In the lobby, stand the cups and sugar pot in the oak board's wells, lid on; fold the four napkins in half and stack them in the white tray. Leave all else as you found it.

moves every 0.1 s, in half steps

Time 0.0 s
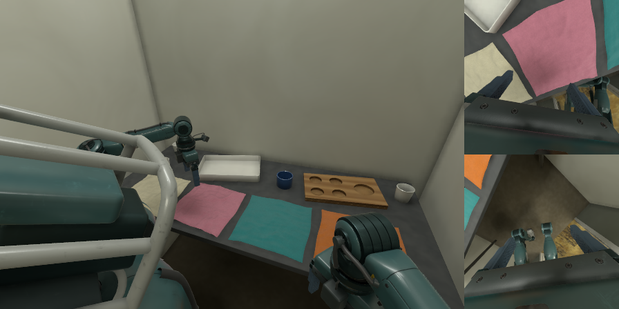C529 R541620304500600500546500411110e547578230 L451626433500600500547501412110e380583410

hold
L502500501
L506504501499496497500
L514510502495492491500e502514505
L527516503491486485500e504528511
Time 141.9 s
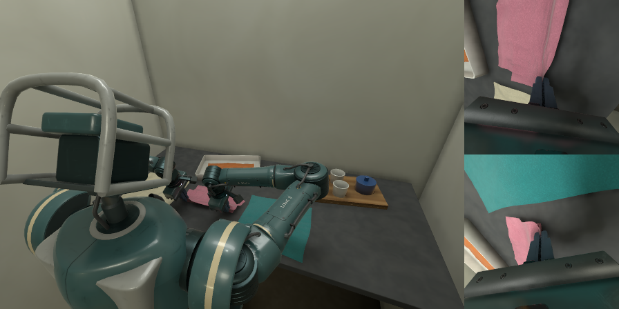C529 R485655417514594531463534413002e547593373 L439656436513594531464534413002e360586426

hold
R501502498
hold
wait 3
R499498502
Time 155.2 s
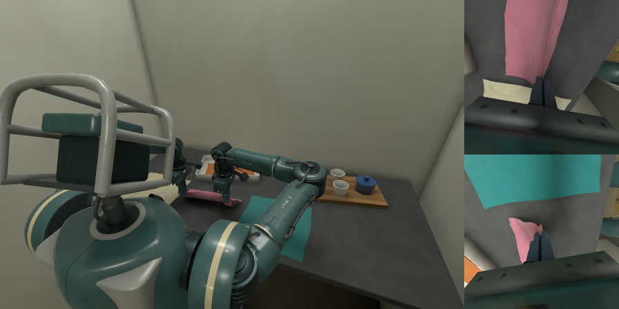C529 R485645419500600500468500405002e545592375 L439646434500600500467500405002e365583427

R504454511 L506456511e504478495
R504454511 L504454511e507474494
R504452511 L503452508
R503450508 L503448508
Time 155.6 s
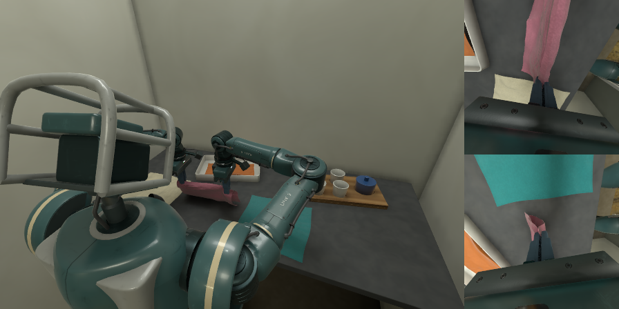C529 R486635421500600500468500405002e544588375 L440636436500600500467500405002e366579426

R501446507 L503446508
R502444505e493468495 L502444505
R503444503 L501446503
R503448503 L501448503
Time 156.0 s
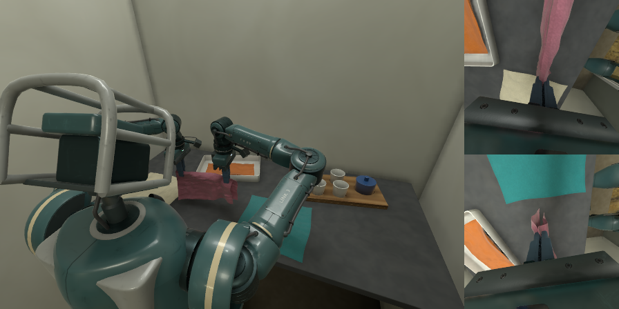C529 R487623422500600500468500405002e542581374 L440624438500600500467500405002e367574425

R501462503 L501462503
R501476503 L501476503
hold
L500498500
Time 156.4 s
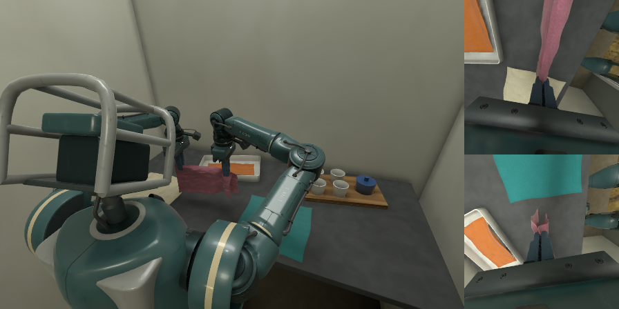C529 R487617422500600500468500405002e541579374 L441618438500600500467500405002e367572424

R500500500 L500500500
hold
hold
hold
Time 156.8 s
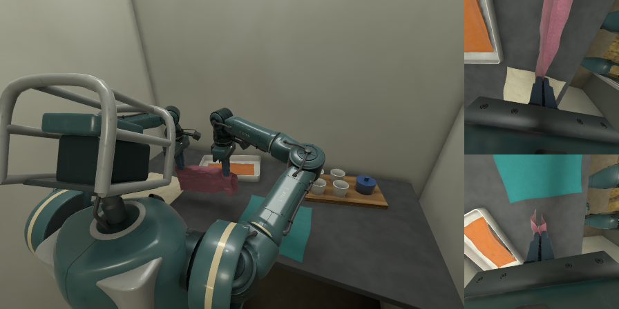C529 R487617422500600500468500405002e541579374 L441618438500600500467500405002e368572424

hold
hold
hold
hold
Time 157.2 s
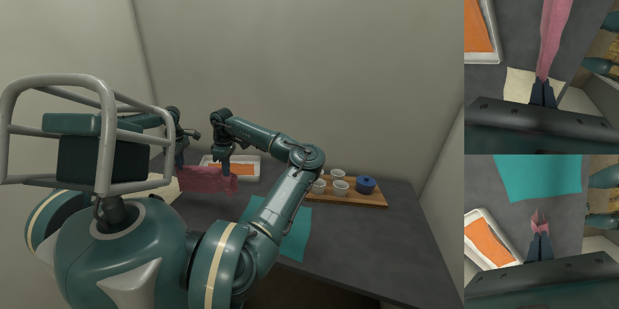C529 R487617423500600500468500405002e541579374 L441618438500600500467500405002e368572424

hold
hold
hold
hold
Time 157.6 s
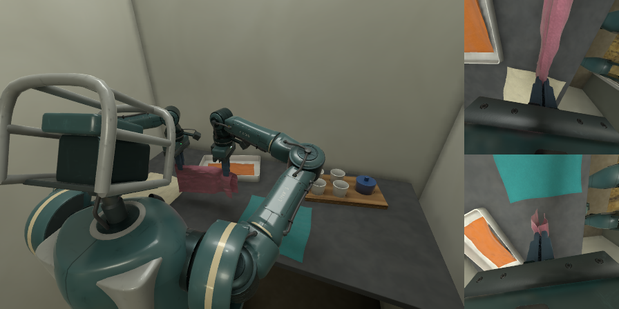C529 R487617422500600500468500405002e541579374 L441618438500600500467500405002e368572424

hold
hold
hold
hold
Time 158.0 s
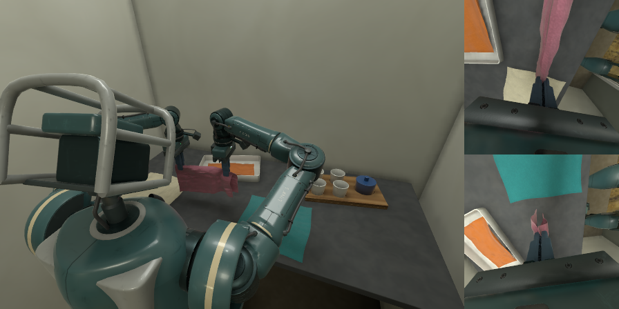C529 R487617423500600500468500405002e541579374 L441618438500600500467500405002e368572424

hold
hold
hold
B503498503
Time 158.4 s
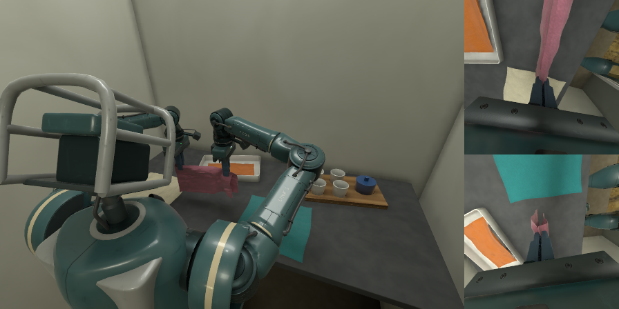C529 R487617423500600500468500405002e541579374 L441618438500600500467500405002e368572424

B511492510
B523484521
B533477531
B539474536
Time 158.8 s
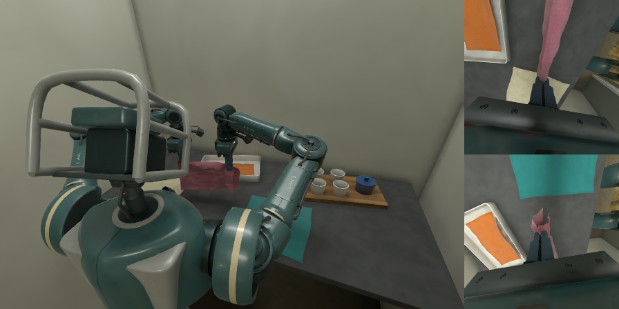C529 R490617433500600500474500403002e547579386 L443618446500600500474500403002e370572426

B538474535
B532478529
B521485520
hold
